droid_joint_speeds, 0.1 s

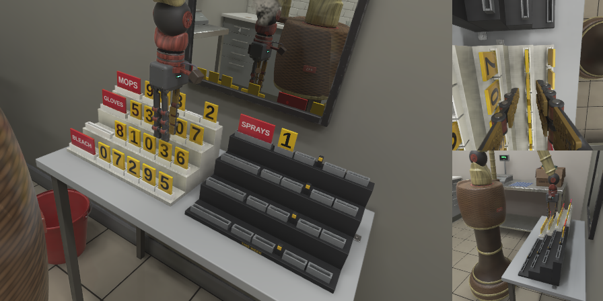R joints -20 33 38 84 1 25 -86, 565 202 905, 1 1 -100, -96 -26 -1, 30. Torso joints 389. Base. Camera 131 -399 1272, 65 58 -49, 71 -69 13

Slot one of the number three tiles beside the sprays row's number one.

[0.00, 0.05, 0.01, -0.04, 0.00, -0.02, 0.01, 0.77, 0.000, 0.000, 0.000, 0.00]
